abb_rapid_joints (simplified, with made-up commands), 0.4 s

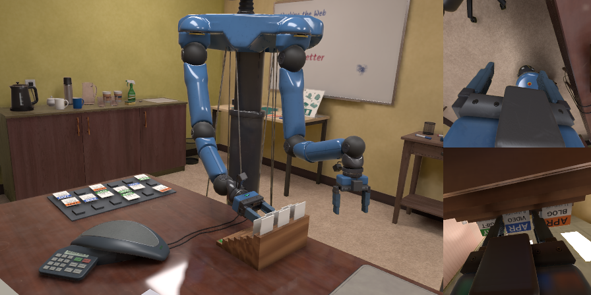R joints -34 23 50 98 -23 76, 589 231 101, 53 82 -21, -84 54 0, 61. L joints 42 6 104 0 -104 -20, 384 490 88, 8 7 -99, 38 -93 -4, 94. Torso joints 678. Base. Camera 1621 357 598, -93 -26 -25, -28 96 3
T_ROB_R: MoveAbsJ [-34.1,23.3,50.2,98.4,-22.7,75.9], v10, fine, tool0;
T_ROB_R: g_MoveTo 61.2;
T_ROB_L: MoveAbsJ [42.0,6.1,104.0,-0.1,-104.1,-19.9], v10, fine, tool0;
T_ROB_L: g_MoveTo 94.0;
Set_torso [678.2];
Set_base [0.0,0.0,0.0];

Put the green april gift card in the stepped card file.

T_ROB_R: MoveAbsJ [-32.3,17.4,62.0,82.0,-24.3,92.9], v200, fine, tool0;
T_ROB_L: MoveAbsJ [41.9,6.0,104.3,-0.1,-104.2,-19.9], v10, fine, tool0;
Set_base [0.0,-0.1,0.0];
